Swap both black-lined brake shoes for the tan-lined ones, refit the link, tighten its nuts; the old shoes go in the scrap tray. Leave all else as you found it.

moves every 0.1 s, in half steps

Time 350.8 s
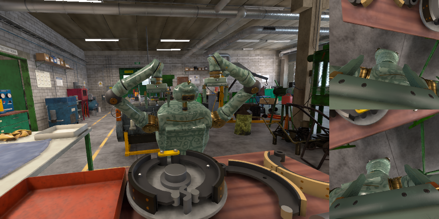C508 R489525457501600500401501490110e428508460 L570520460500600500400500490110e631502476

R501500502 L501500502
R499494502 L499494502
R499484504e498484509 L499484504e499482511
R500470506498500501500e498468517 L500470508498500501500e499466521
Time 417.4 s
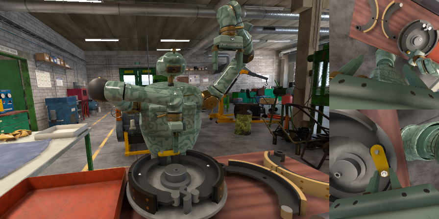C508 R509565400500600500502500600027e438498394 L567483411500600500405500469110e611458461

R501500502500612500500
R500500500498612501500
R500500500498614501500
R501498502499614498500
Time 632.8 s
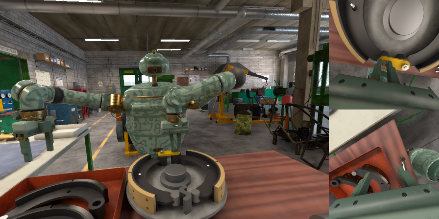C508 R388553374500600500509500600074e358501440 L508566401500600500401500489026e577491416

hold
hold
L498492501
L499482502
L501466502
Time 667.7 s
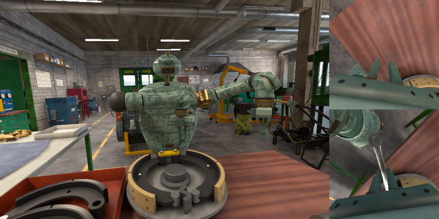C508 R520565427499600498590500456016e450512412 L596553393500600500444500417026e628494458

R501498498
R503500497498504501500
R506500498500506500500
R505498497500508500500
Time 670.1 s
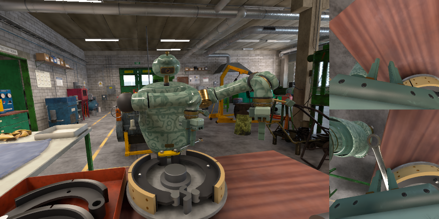C508 R528565417495600502560505420017e459513414 L595553394500600500444500417026e628494458

R535498453492534492500
R528498459492522492500
hold
hold
hold
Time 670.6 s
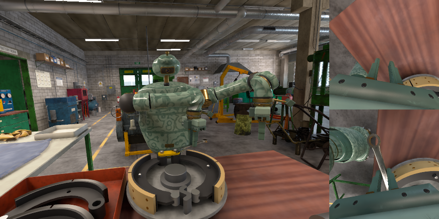C508 R530565414495600503552505414017e461514414 L595553394500600500444500417026e628494458

R513498480
R509498487490502492500
R503498495492496494500
R499498502493492496500
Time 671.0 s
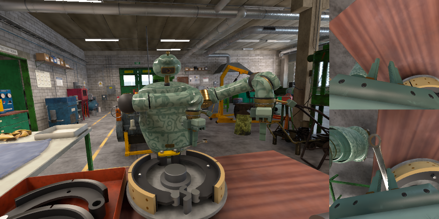C508 R530565414497600500553502415016e460514414 L596553393500600500444500417026e629494458

R497498505495492497500
R500498506498492499500
R505498509
R510498516
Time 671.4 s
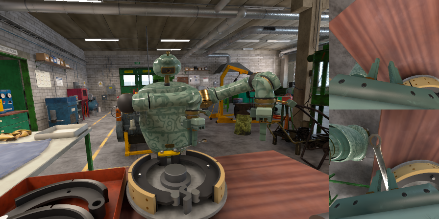C508 R530565416498600498556500417016e459513413 L596553393500600500444500417026e629494458

R513496519
R513494517
R509486510
R501474504500498500500
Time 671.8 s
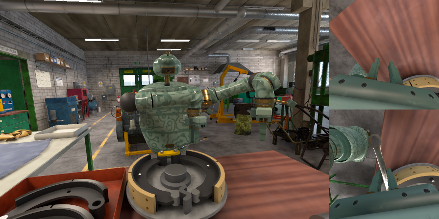C508 R532563419498600498557500418016e462513414 L596553393500600500444500417026e628494458

R481458499502488499500
R459452492502476499500
R426466485500454500500e427478491
R397486480500436500500
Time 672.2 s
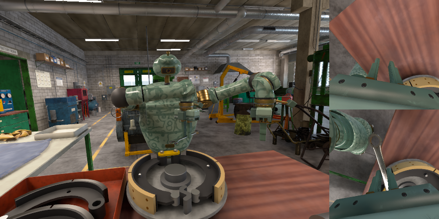C508 R521556417499600498576499435016e453507413 L596553393500600500444500417026e628494458

R380498478500428500500
R376498477501426502500
R378498477501424502500
R378500477502424501500
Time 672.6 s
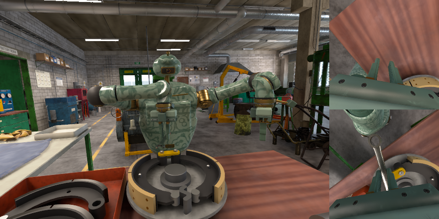C508 R495556412501600498599499484016e426504415 L596553393500600500444500417026e628494458

R378500477502424501500
R376500477501424502500
R376500477501424502500
R378498477501424502500
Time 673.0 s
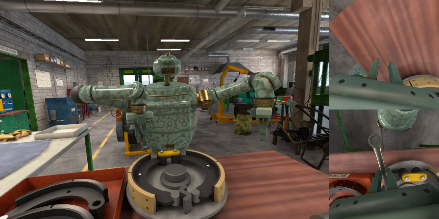C508 R469556407502600499592499539016e402502426 L595553393500600500444500417026e628494458

R378498477501426504500
R376498477501426504500
R376500477501424502500
R375500475501424502500
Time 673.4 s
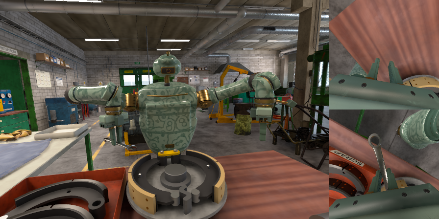C508 R443556402501600500557500582016e385502441 L595553393500600500444500417026e628494458

R375500475501424502500
R380502476501426502500
R391524479501434502500
R410550483501446502500
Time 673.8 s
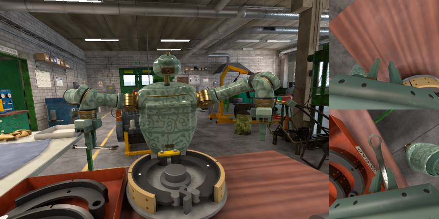C508 R419559398501600500510500600016e376505454 L595553393500600500444500417026e628494458

R445584490501468502500
R481604497
R498602501
R501586502498500501500
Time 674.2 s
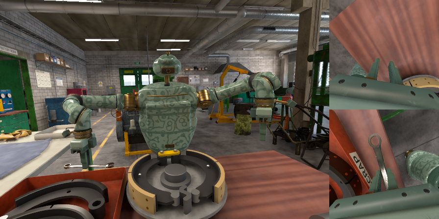C508 R415580397500600501501499600016e374512455 L595553393500600500444500417026e628494458

R501562502
R501540502
R500524500
R500516500
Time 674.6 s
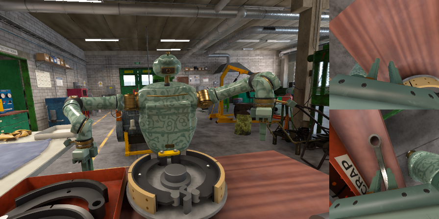C508 R415588397500600500501500600016e374515454 L595553393500600500444500417026e628494458

hold
hold
R499502502
Re501492498
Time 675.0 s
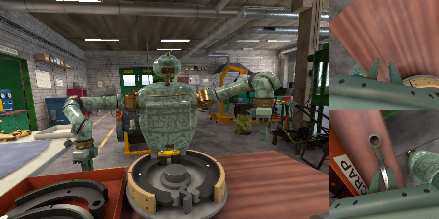C508 R415588397501600500501500600016e374516454 L596553393500600500444500417026e628494458

hold
hold
R500500500500500500500
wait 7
R500498500500500500518
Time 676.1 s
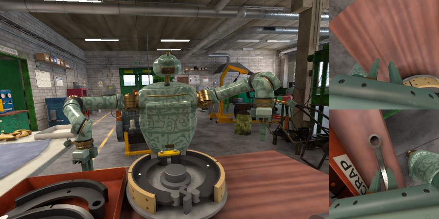C508 R415588397501600500500500600016e374515454 L595553393500600500444500417026e628494458

hold
hold
R501494502
R499484502501500502500
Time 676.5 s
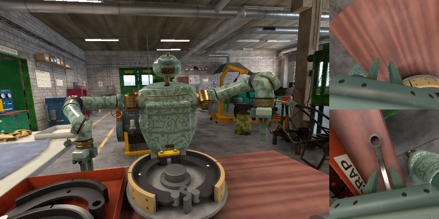C508 R415588397501600500500500600034e374515454 L595553393500600500444500417026e628494458

R499464502
R501442502
R500420500
R500404500
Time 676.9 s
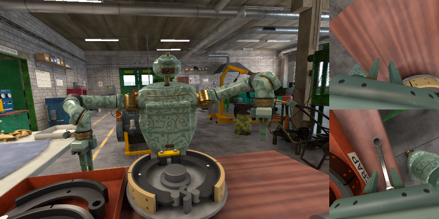C508 R415576397500600500500500600034e374511455 L595553393500600500444500417026e628494458

R500404500
R500416500
R501436502
R501456502
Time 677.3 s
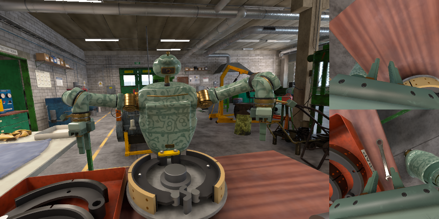C508 R415559397500600500500500600034e374506456 L595553393500600500444500417026e628494458

R500476500
hold
hold
hold
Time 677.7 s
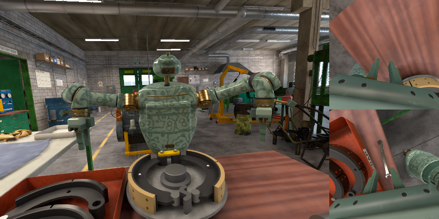C508 R415556397500600500500500600034e374505456 L595553393500600500444500417026e628494458

hold
hold
hold
hold
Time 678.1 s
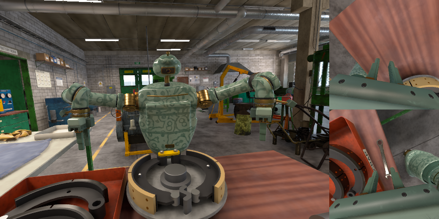C508 R415556397500600500500500600034e374505456 L595553393500600500444500417026e628494458

hold
hold
hold
hold
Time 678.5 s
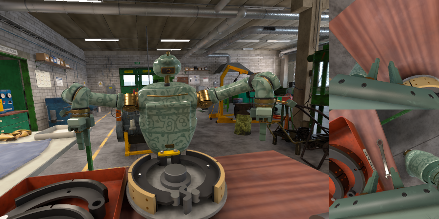C508 R415556397500600500500500600034e374505456 L595553393500600500444500417026e628494458

done
